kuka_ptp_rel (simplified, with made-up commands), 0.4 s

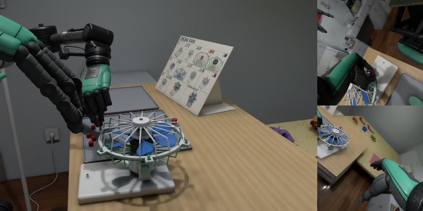R joints 107 79 -51 126 -80 90 -154, 420 -239 322, 0 0 -100, 91 42 0, 96, tips 15 -12 123, 21 106 124, 4 106 125, -13 107 122, -28 104 102. L joints 103 78 -81 127 117 -67 -57, 409 172 153, 20 0 -98, 16 99 3, 3, tips 15 -33 124, 16 -58 126, 7 -45 62, -10 -43 56, -22 -41 51. Torso joints 158. Base. Camera 574 -510 442, -2 94 -34, 100 2 -1

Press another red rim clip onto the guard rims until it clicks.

L: PTP_REL {A1 -0.46, A2 0.07, A3 -0.23, A4 0.12, A5 -0.39, A6 0.45, A7 -0.20}
L: GRIP(0.0)
